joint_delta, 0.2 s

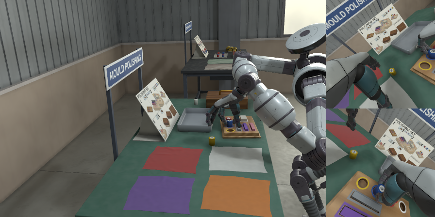R joints 135 -8 -92 106 62 -88 96, 525 361 63, 0 -1 -100, 95 32 0, 27, tips 21 33 153, 30 81 155, 6 80 154. L joints 17 63 59 121 77 -98 7, 490 610 146, 0 0 -100, -100 0 0, 119, tips 21 14 152, 30 -130 154, 6 -130 154. Torso joints 291. Base. Camera 111 2077 733, 41 -85 -31, -91 -42 -6

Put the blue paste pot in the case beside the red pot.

R498500499500498501501485t502512497i500491497m500498499 B500500500
